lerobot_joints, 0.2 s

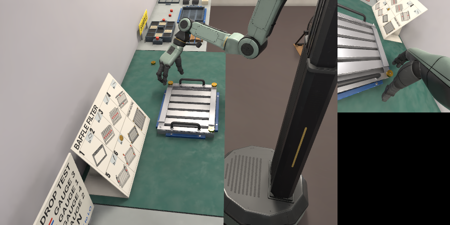R joints 23 6 90 36 -86 -75, 526 -57 71, 0 0 -100, 61 79 0, 100, tips 19 -6 149, 30 113 152, 8 112 150, -13 49 80. Torso joints 811. Base. Camera 160 1151 976, 23 -70 -67, -96 -26 -6
{"j1.pos": 23.1, "j2.pos": 5.5, "j3.pos": 90.3, "j4.pos": 35.5, "j5.pos": -86.0, "j6.pos": -74.8, "grip.pos": 87, "thumb_x.pos": 19.1, "thumb_y.pos": -6.2, "thumb_z.pos": 148.7, "index_x.pos": 30.2, "index_y.pos": 113.4, "index_z.pos": 151.8, "middle_x.pos": 8.0, "middle_y.pos": 112.3, "middle_z.pos": 150.0, "ring_x.pos": -13.4, "ring_y.pos": 48.7, "ring_z.pos": 79.5, "t1.pos": 810.6, "forward.pos": 0.0, "left.pos": 0.0, "turn_left.pos": 0.0}

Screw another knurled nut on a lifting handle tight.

{"j1.pos": 22.8, "j2.pos": 5.5, "j3.pos": 89.9, "j4.pos": 36.1, "j5.pos": -85.5, "j6.pos": -75.2, "grip.pos": 76, "thumb_x.pos": 19.1, "thumb_y.pos": 1.3, "thumb_z.pos": 148.9, "index_x.pos": 30.7, "index_y.pos": 109.8, "index_z.pos": 149.9, "middle_x.pos": 8.0, "middle_y.pos": 102.7, "middle_z.pos": 150.0, "ring_x.pos": -13.4, "ring_y.pos": 48.9, "ring_z.pos": 79.2, "t1.pos": 810.6, "forward.pos": 0.0, "left.pos": 0.0, "turn_left.pos": 0.0}
